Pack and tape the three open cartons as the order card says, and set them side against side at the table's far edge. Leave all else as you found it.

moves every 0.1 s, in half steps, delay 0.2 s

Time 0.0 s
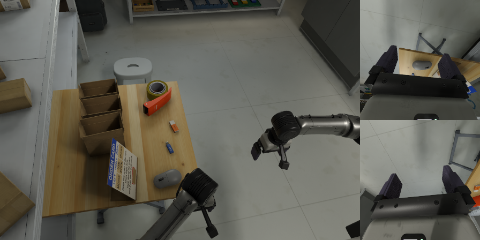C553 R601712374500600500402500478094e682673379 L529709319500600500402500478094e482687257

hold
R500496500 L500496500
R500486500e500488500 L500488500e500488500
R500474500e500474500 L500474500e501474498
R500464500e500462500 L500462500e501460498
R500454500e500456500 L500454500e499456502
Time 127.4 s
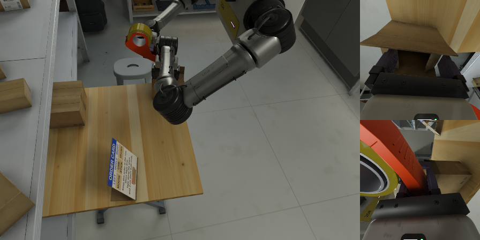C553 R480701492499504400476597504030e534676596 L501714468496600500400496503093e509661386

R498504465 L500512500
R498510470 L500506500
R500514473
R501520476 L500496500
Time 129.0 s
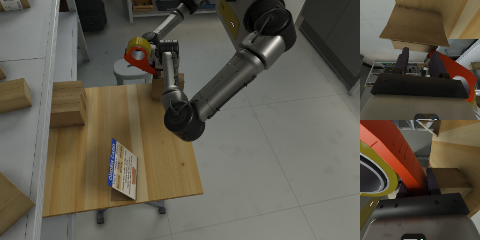C553 R480709480500503400477597503030e531684585 L502701463498594535400497502043e519660369

L501498485538500497500
L503500486537500498500
L503502486537500498500
L500502487537500498500
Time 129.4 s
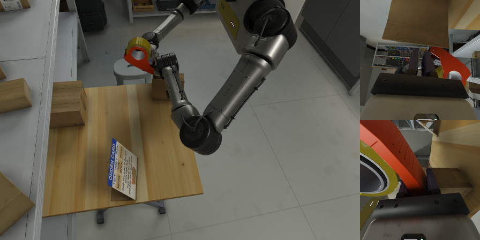C553 R480709480500503400477597503030e531684585 L503700460500580559400498502007e531661358

L500502487537500498500
L502506487538502497500
L502510492538502497500
L499512497537500498500
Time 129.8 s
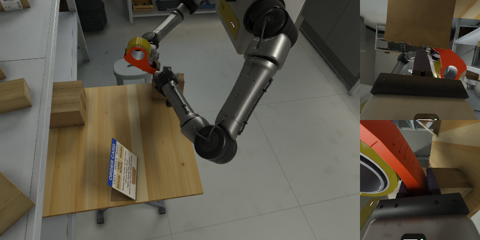C553 R480709480500503400477597503030e531684585 L503700458501564577400499502000e541662351

L501514503537500498500
L502514505534500499500e536540518
L501508521522500500500
L502504537
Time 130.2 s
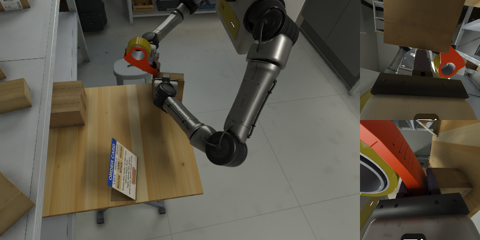C553 R480709480500503400477597503030e531684585 L503703457502537593400500502000e551668351

L505508547
L510516546
L515522541
L514524539
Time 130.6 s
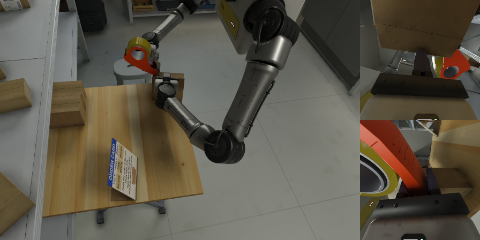C553 R480709480500503400477597503030e531684585 L504705465502531595400500502000e551673356

L513522536
R496500498502500505500 L511520530
R475486483503500513500 L505518516e494508512
R452478467501500521500 L503516504
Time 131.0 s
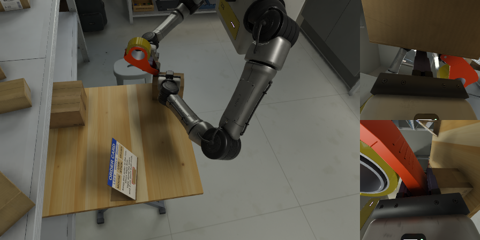C553 R480709480500503400477597503030e531684585 L507710473502531595400500502000e549678361

R442498450498500526500 L497510496
R451534450500500527500
R480564465501500525500
R503572486500502522500
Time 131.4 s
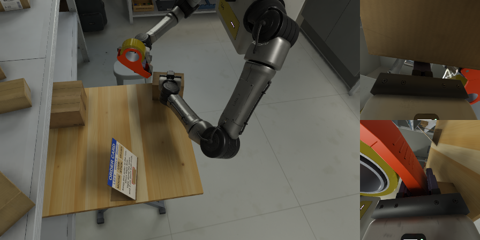C553 R471708472499504400462592504030e525686579 L507712475503530595400500503000e549679363

R513550497500502513500
hold
hold
hold
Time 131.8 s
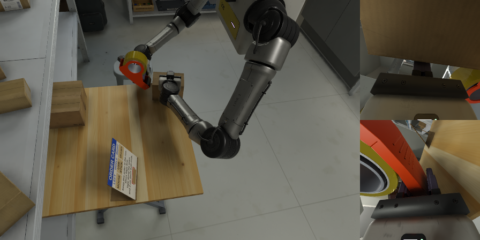C553 R471721469498504400450587504030e528693568 L507712474502530595400500502000e549679363

hold
hold
R509500496500496500500e493496505
R518500491501492503500e493496505
R516498495e499498502
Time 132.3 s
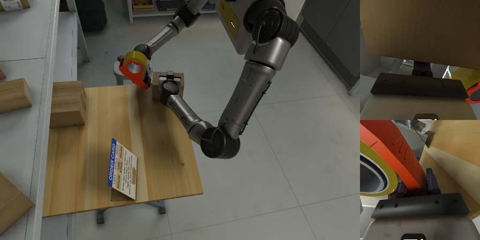C553 R470720469498504400450587504030e528693568 L507712474502530595400500503000e549679363

R510498498
R504494500
R503488499
R503480499
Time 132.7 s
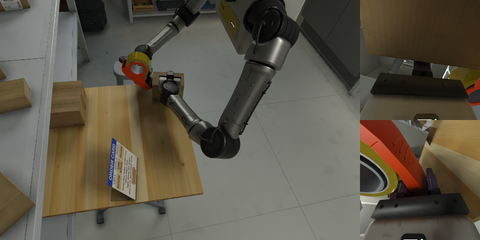C553 R473720468502504400449586503030e527692569 L507712474502530595400500503000e549679363

R503476499
R503472499
R503472499499500502500
R504474500499500506500
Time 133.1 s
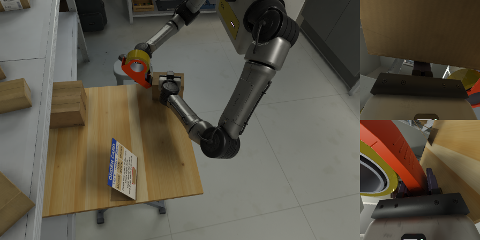C553 R473717468502504400449586503030e526691571 L507712474502530595400500503000e549679363

R504478500499500511500
R506480501499500520500
R509482500500500531500
R512482499500500536500
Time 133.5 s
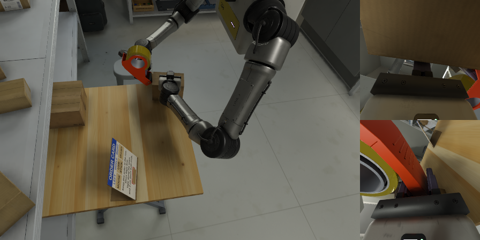C553 R473711468501504400445583503030e526690573 L507712474502530595400500503000e549679363

R513482500500500536500
R516482499500500536500
R518484500498500535500
R520486501498500535500
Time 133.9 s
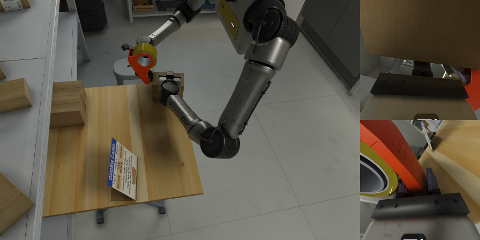C553 R475707468500505400425566503030e528690574 L507712474502530595400500503000e549679363

R521488499500500536500
R521490499501500534500
R522492500499500533500
R527494500500500522500
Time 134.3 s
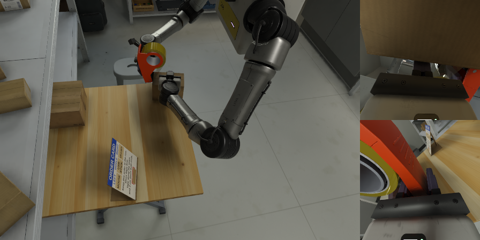C553 R478704468499504400410543503030e532691575 L507712474502530595400500502000e549679363

R530498499499498511500 L503506499
R521502499498500504500 L510496498498498499500
R509502500499500502500 L523486498498494499500
L550486499
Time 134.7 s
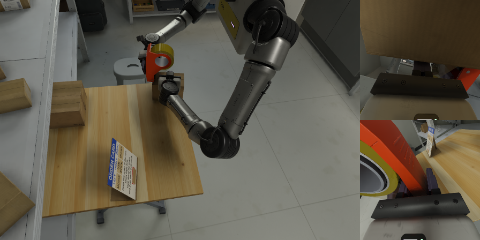C553 R483702468498504400404526503030e537691576 L507712474502530595400500502000e549679363

L572496499
L558510500
R503502499 L529518501
R512502499 L506514501e504502502
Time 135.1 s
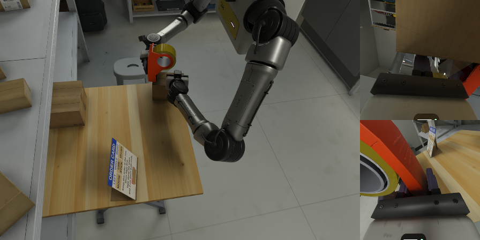C553 R484702468499504400403525502030e537691577 L514710474500531595400500500000e553678359

R525502499
R540502500 L501508498
R551502501
R547502501
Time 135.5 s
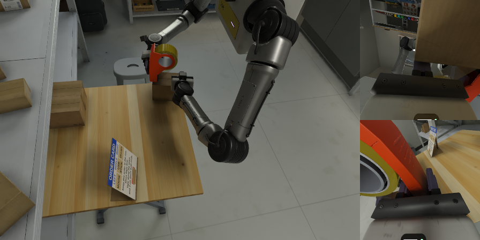C553 R487702468498504400403524503030e539691577 L520712474500531595400500500000e555678359

R536502500 L503504495
R521502499 L501494476
L503480454
L499476432
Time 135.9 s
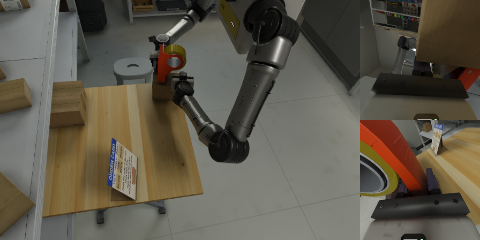C553 R496702468498504400403525503030e544691580 L520712474500530595400500500000e556678359

R500502500500500500500 L488480422
R504500500499500511500 L458488436
R509500500500500522500 L425494462e479492498
R511498501500500531500 L400498485e451504518
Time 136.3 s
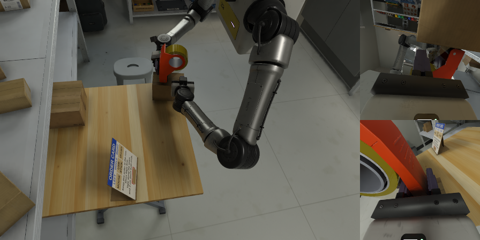C553 R497702468498504400403525502030e545691580 L520708461500531595400500500000e562672350

R511498501501500534500 L391498498e440510530
R513500500500500536500 L402500513e440512539
R515500501500500536500 L423504528e442514543
R513500500500500531500 L455510553e452516545
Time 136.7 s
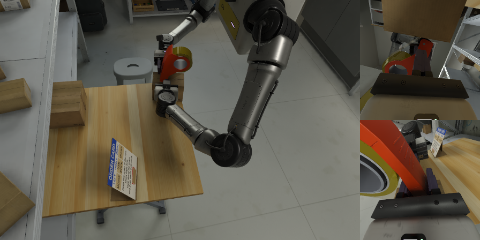C553 R500702468498503400400504502030e548692580 L500707456500531595400500500000e553672353

R511502501499500524500 L482512571e460520547
L498516571e471520544
L502520557e481518537
L502518532e492512525
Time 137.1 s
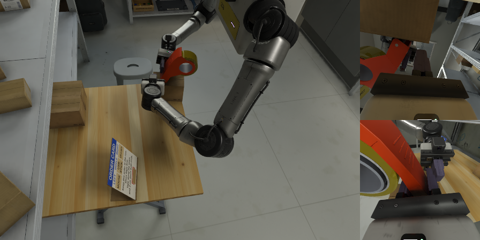C553 R502701468497503400402482502030e553692579 L489708464500531595400500500000e543676363

R500502500500500500500 L502516510e501508512
L501510498
hold
hold
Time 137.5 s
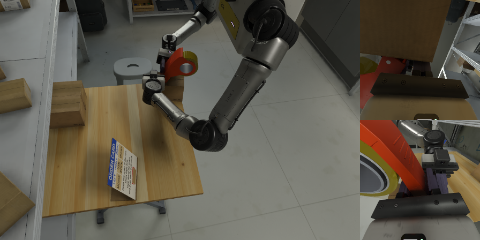C553 R503701468497502400402478502030e554692579 L489712474500531595400500500000e540679369

hold
R513502500
R531502500500500500500
R549502500500500504500
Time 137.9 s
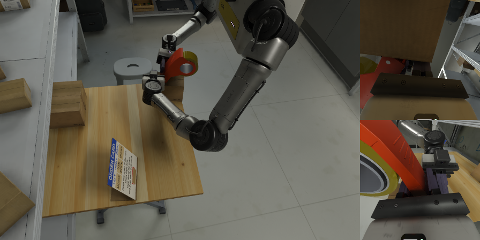C553 R503701468497502400403478502030e554692579 L489712474500530595400500500000e540679369

R563502500500500509500
R565504500500500513500 L505508498
R563504500499500515500
R556504499499500515500
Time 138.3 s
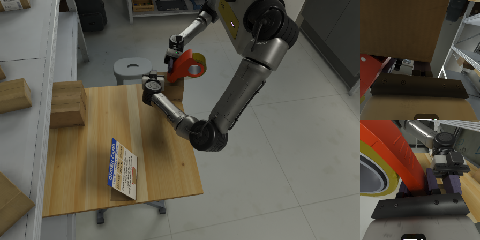C553 R513702468497502400404471503030e560691581 L489712474500530595400500500000e540679369

R552504499499500515500
R542504501501500516500
R533504501500500518500
R525506499500500522500
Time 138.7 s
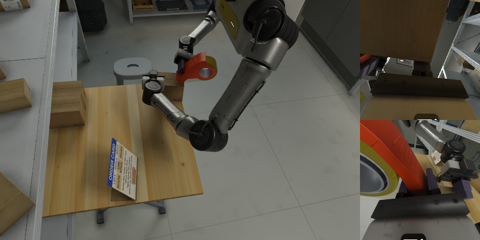C553 R524702468496501400409458503030e571690581 L489712474500530595400500500000e540679369

R522508500501500530500
R522510500499500533500
R522512500499500533500
R520514501501500534500
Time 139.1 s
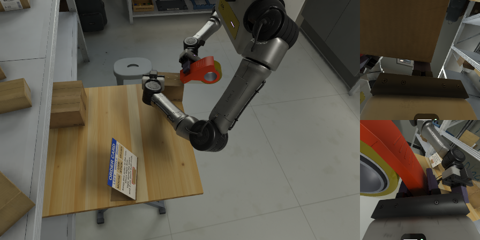C553 R529703468496501400418443503030e577689581 L489712474500530595400500500000e540679369

R516516499501500534500
R513516500500500536500
R511518501500500536500
R507518499500500536500
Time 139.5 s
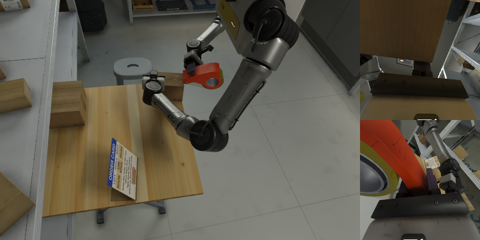C553 R534706468496499400439421503030e584688578 L489712474500530595400500500000e540679369

R504518500499500533500
R502520501499500520500
R498522499
R496528500500500500500
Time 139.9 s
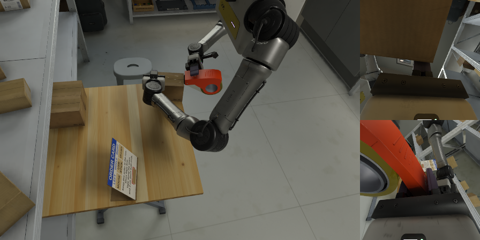C553 R536710468497498400461408503030e589688574 L489712474500530595400500500000e540679369

R496532500
R496534500
R496532498
R501520498
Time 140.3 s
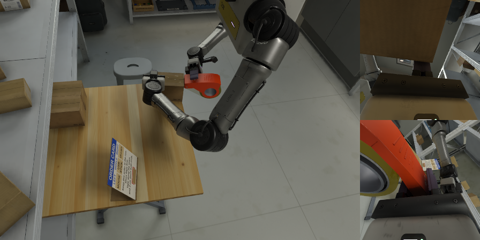C553 R536716468497498400462407503030e590689572 L489712474500530595400500500000e540679369

R506508501500500496500
hold
R504500500
hold
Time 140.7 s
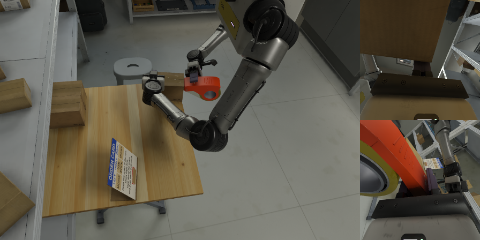C553 R537720468496498400461408503030e590690570 L489712474500530595400500500000e540679369

hold
R509492518500500496500 L506490492
R519484537499500493500 L514476487494500499540
R522482545500500491500 L514476489475500501540
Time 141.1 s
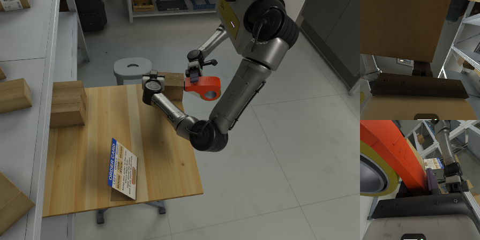C553 R537720469496498400461408503030e591690570 L489712474500530595400500500000e540679369

R515484541499500493500 L513490493455500500540
R505482538498500490500 L509494491445500499540
R500480540499500488500 L512494490440502499540
R498480539501500485500 L520496492438500498540
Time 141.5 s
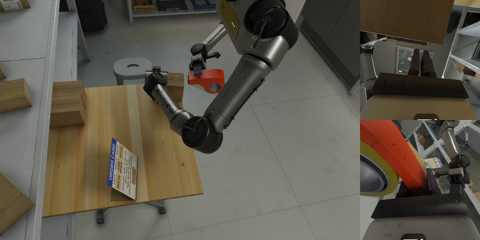C553 R541716478496498400456410503030e594684577 L492708472500551586400500500012e533668363

R493482537502500483500 L527500496437498497540
R486482531500500482500 L529500497435494496540
R479482528500500482500 L527496496435488496540
R475482523500500482500 L529496497438480493540
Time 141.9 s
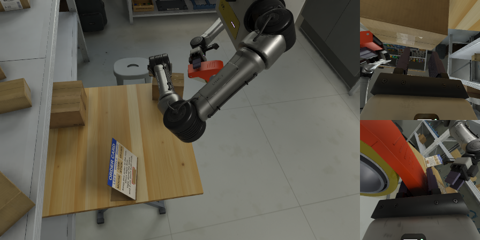C553 R541713485496499400447415502030e594679585 L496707470501581559400501500043e518655366

R476484521499500484500 L534496499445468492533
R476486521499500484500 L537498503456456493500
R473484518500500482500 L536498505469446495500
R471484517498502481500 L530500506480438499500
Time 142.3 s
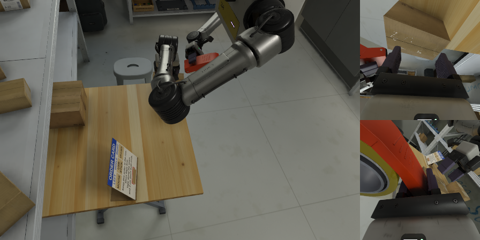C553 R535709491496500400436423502030e590677590 L503706469498599514402501479084e507652380

R469486518497502483500 L524502506488436505500
R469486518497500483500 L525504504497436510500e514534516
R467486517498498481500 L524506506504436513500
R466484519497500483500 L522508505509438518500
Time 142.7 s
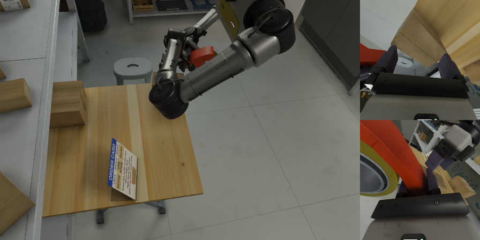C553 R529706495496500400427432503030e585676594 L510706471495600499422495438094e506658389

R465486520497500483500 L522510505511440523500
R466486519496500482500e467492517 L525514504515444528500
R463486519496500482500e468494515 L528516503517448533500
R463486519497500483500 L527516500517450538500
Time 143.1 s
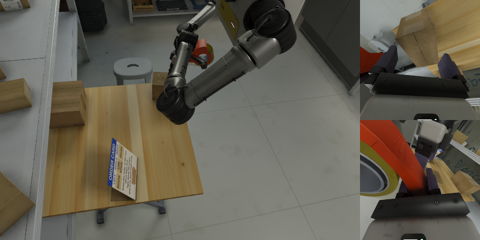C553 R521702499496498400419442504030e579675598 L515708472479598500459491409094e512667391

R465486520497500483500 L528518498518450540500
R474490516497500487500 L522514500515462532500
R487496507 L511506501508482515500
R496498500499500497500
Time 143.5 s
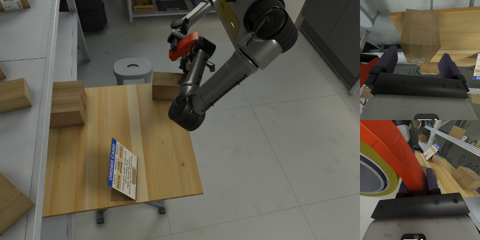C553 R513700503496496400412453505030e572673601 L521712471453588500496498400094e522679392

L496500498
hold
hold
hold
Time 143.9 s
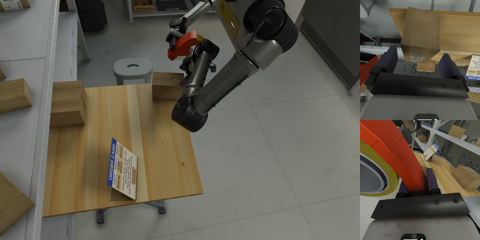C553 R512699504496496400412454505030e571673602 L521712471450587500501500400094e525681393

R502500501 L500502500
L500502500
hold
hold
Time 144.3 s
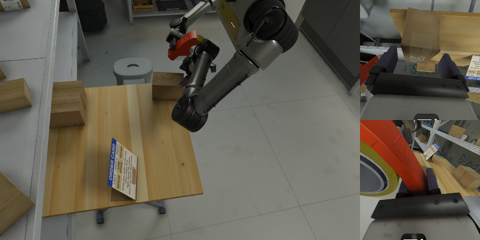C553 R513699504496496400412454505030e571673602 L521713472450587500500500400094e525681393

L490522502e497496496
L481544502e501498494
L479552498e505500491
L482546500e505502494
L488534501
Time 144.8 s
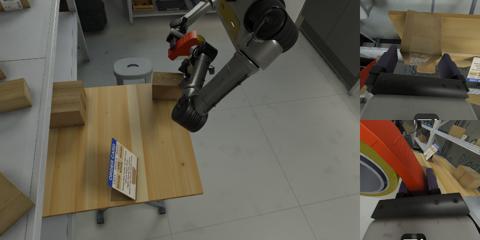C553 R513699504496496400412454505030e571673602 L519717472450587499500500400094e525681392

L493522501
L496510500
hold
hold
